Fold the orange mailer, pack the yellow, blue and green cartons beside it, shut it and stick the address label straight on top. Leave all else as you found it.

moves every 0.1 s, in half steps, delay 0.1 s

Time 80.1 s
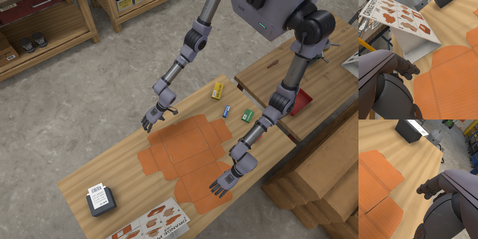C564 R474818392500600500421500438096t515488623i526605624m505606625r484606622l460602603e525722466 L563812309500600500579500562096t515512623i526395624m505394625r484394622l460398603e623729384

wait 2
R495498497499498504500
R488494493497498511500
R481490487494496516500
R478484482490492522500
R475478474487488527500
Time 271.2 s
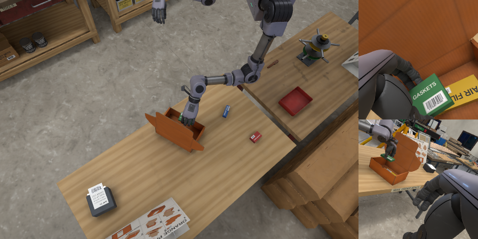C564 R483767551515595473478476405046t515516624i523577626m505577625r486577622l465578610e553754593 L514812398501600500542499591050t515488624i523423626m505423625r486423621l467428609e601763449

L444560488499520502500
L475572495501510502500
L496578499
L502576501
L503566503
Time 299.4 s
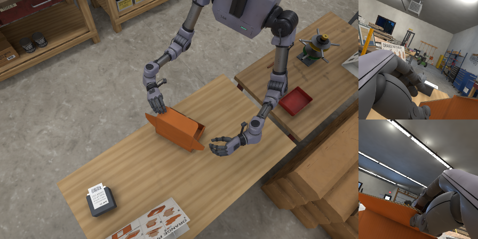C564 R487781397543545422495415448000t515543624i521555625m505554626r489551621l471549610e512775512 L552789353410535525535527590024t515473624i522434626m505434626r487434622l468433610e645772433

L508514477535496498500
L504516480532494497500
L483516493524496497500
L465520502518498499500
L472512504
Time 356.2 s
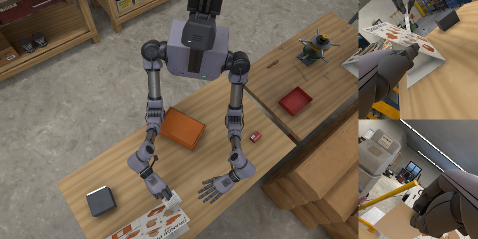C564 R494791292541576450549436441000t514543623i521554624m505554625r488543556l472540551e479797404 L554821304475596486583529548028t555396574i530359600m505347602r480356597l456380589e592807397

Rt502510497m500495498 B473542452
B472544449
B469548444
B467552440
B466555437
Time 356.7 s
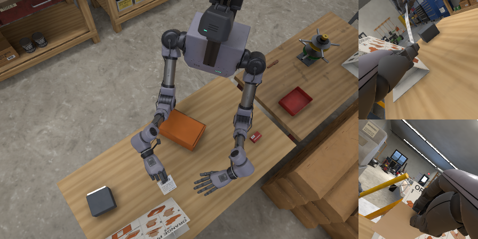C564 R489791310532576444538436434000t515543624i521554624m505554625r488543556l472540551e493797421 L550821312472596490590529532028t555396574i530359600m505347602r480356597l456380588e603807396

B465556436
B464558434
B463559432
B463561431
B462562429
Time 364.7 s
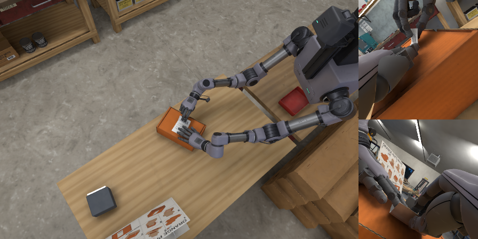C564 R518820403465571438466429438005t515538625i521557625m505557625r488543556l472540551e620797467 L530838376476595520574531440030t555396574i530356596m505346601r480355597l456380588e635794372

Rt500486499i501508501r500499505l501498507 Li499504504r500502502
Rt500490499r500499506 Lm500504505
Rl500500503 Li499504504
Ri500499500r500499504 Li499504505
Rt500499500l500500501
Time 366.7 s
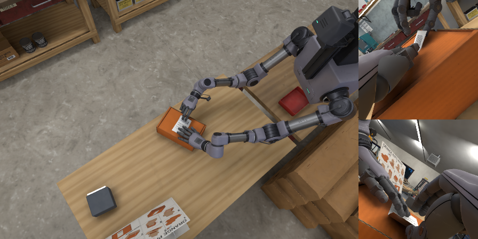C564 R520820406465571438466429438025t515527624i522566626m505566625r489540565l473538559e622800468 L530838376475595520573531440029t555396574i530358598m505346601r480355598l456379587e635794372

R509482537 Lr500501500
R504470549 L504504501i500501501r500500499
R500460556 L504490501r500501501
R498456557 L501476502499500498500r500502502
R496454557 L488482510503500503500i500499498m500504504r500501501l499497496
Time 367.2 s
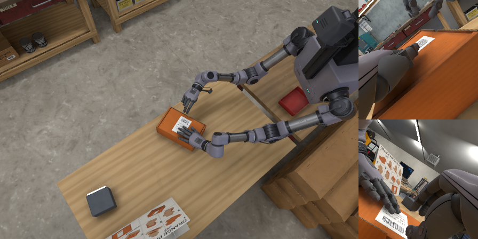C564 R522814417465571439466429438025t515527624i522566626m505566625r489540565l473538559e624803475 L530837376476595519574531440028t555396574i530358599m505348603r480355597l456379587e635794373

R493456554 L472496519507500508500i500497496m500498498
R495472533 L470510524504500507500m500496496r500499499l500498498
R499490511 L473516521l500498498
L484522511
L496524501m500499499l500499498
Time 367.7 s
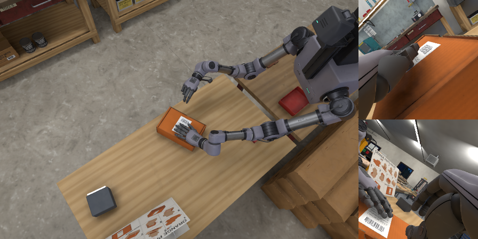C564 R521805428465571438466429438025t515527624i522566626m505566625r489540565l473538559e623803483 L524837381472593522572536441028t555396574i530359600m505347603r480355597l456377585e630788374

L500518500i500497497
L502508499500500500500i500499498
L502490499i500499499l500499498
L503476503i500499499m500502502l500499498
L515476523i500501500m500501501
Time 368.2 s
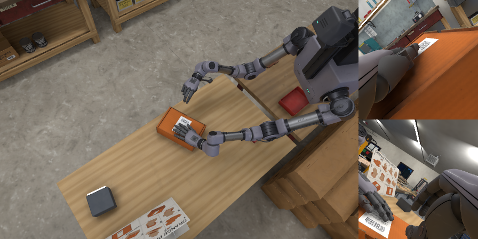C564 R521805428465571438466429438025t515527624i522566626m505566625r489540565l473538559e623803483 L524838381471593523572537441030t555396574i530356596m505346602r480355597l456378586e630789374

L527488542i500501501l500499498
L533502555l499497497
L530514550
L517524530
L505526509l500500499
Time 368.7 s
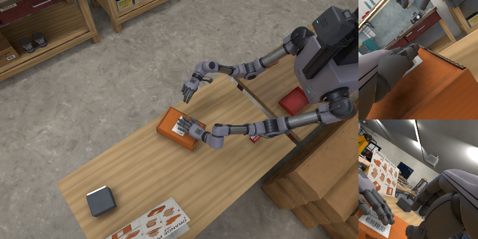C564 R521805428465571438466429438024t515527624i522566626m505566625r489540565l473538559e623803483 L531837393472593523572536441030t555396574i530356597m505347602r480355597l455377584e638798383

L500516500l500501501
L499504498
L501488498i500500499
L503474497i500501500
L513476488
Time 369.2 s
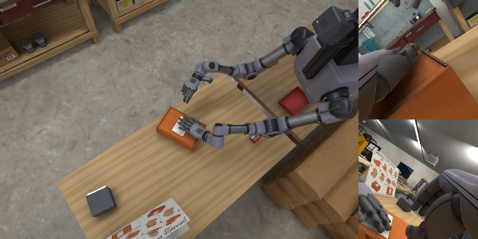C564 R521805428465571438466429438024t515527624i522566626m505566625r489540565l473538559e623803483 L531838393472593523572536441030t555396574i530357597m505347602r480355597l456378585e639798383

L524486476
L529502470
R500500500 L529514470
L516524483
L505528494
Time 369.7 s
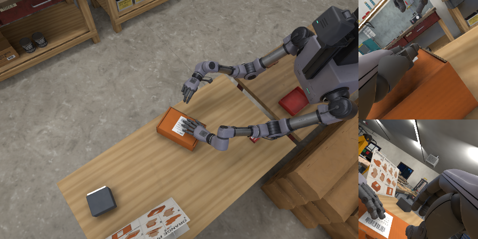C564 R521805428465571438466429438024t515527624i522566626m505566625r489540565l473538559e623803483 L537837386472593522572536441029t555396574i530357597m505347602r480355597l456378585e644803380

L500516500
L502502499i500499500
L505484496499500496500i500499500
L508462491496500495500i500500501
L513450480496500495500
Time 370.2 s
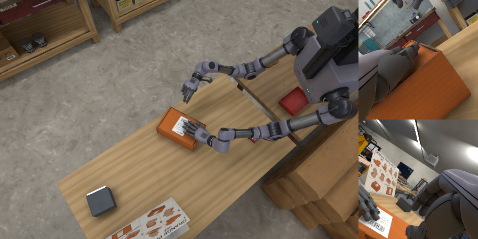C564 R521805428465571438466429438024t515527624i522566626m505566625r489540565l473538559e623803483 L538838386473594522572535441030t555396574i530356596m505347602r480355597l456378585e645803380

L521448465496500495500
L532452447496500495500
L539456434
L539458428499500496500
L536460433499500496500
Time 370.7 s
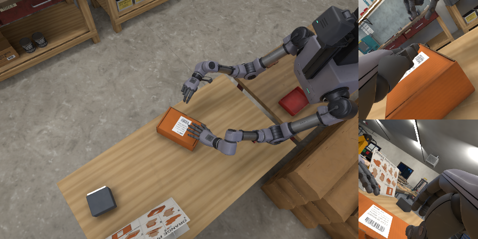C564 R521805428465571438466429438024t515527624i522566626m505566625r489540565l473538559e623803483 L545825374475595519574531440030t555396574i530357597m505347602r480355597l456378585e647805373

L521474458
hold
L500500500
hold
hold
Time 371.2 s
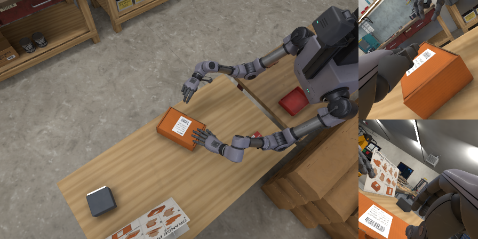C564 R521805428465571438466429438024t515527624i522566626m505566625r489540565l473538559e623803483 L550820365477595519574530440030t555396574i530357597m505347602r480355597l456378585e650805365

hold
hold
hold
hold
hold
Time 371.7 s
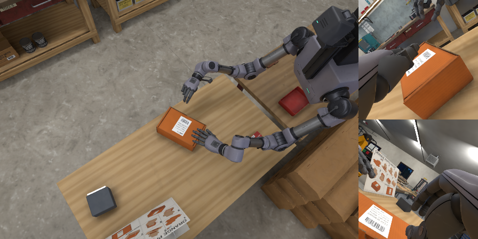C564 R521805428465571438466429438024t515527624i522566626m505566625r489540565l473538559e623803483 L550820365477595519574530440030t555396574i530357597m505347602r480355597l456378585e650805365

hold
hold
hold
hold
hold
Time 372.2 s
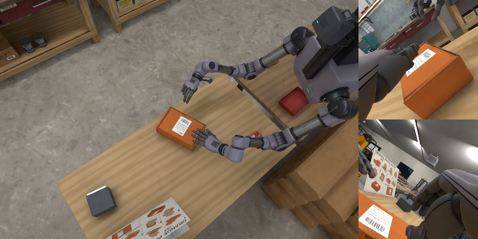C564 R521805428465571438466429438024t515527624i522566626m505566625r489540565l473538559e623803483 L550820365477595519574530440030t555396574i530357597m505347602r480355597l456378585e650805365

done
